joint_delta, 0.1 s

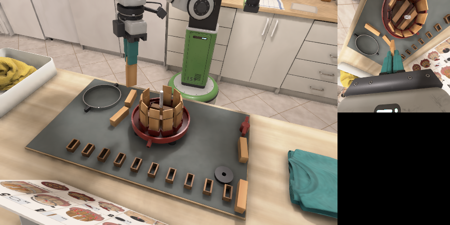R joints 73 110 -75 121 110 -92 92, 759 -139 285, 5 -5 -100, 66 75 0, 7. Torso joints 383. Base. Camera 1292 97 614, -71 -15 -69, -24 97 5

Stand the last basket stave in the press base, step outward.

R514515563583547489681493
